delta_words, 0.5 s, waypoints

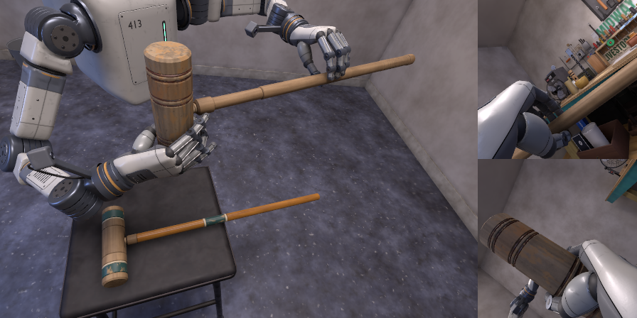R -65 279 347, 38 -32 87, 86 -22 -46, 34, tips 15 27 123, 19 92 127, 4 59 125, -12 74 122, -28 103 103. L 220 252 494, 39 62 -69, -25 79 56, 21, tips 16 -29 124, 21 -65 125, 4 -65 125, -13 -64 121, -27 -62 109. Camera 1245, 9 73 68, 99 -12 0

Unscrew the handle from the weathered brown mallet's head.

R up 2 tipright 1 close 15t498517496i503495501m501490496r500500500l500500500 L tipaway 20 ccw 1 tipleft 11 close 15t501470488i499515495m500507498r500504499l500499500
